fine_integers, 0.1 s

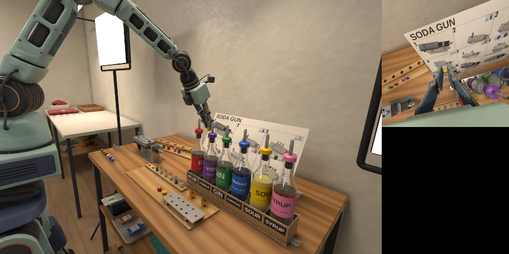R 623 -187 244, 50 -1 -86, -5 -100 -1, 14. Base. Camera 63 -734 422, 63 74 -24, 77 -64 1
62280,-18690,24355,30298,-735,8200,1423,0,0,0

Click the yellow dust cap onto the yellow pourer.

61875,-23817,26555,30028,-1747,8063,0,3,-15,0
